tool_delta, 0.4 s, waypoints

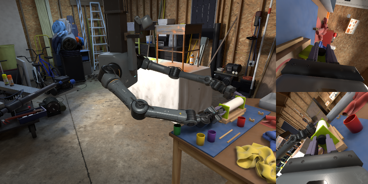R 510 519 1004, 80 1 59, 48 59 -65, 28. L 724 520 1163, 57 26 -78, 15 -97 -21, 27. Base. Camera 613, -1 35 94, 100 4 0

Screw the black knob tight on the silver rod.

R501501500500501598472 L500500500500500499474 B500500500
